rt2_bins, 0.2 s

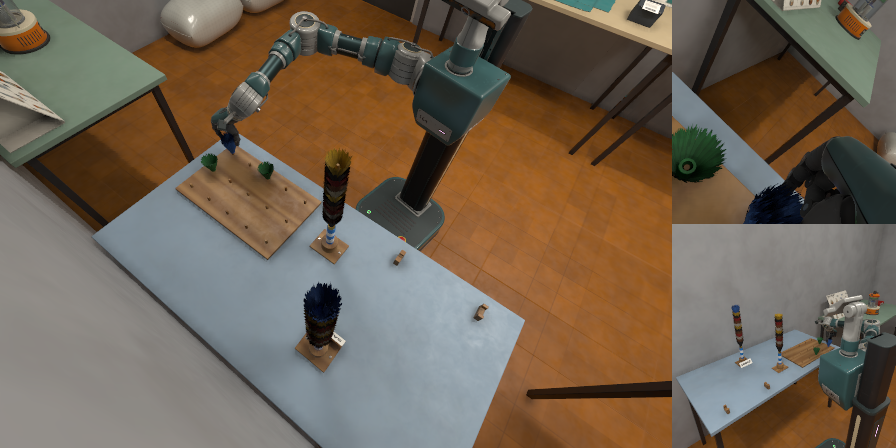R 589 -463 78, 1 0 -100, 34 -94 0, 32, tips 15 13 125, 14 77 125, 6 43 69, -10 40 62, -21 39 56. Base. Camera 904 331 898, -38 -32 -87, -72 69 6

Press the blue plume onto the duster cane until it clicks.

0 133 142 153 127 128 144 208 128 128 128 128 128 128 128 128 127 128 128 127 128 128 127 128 128 128
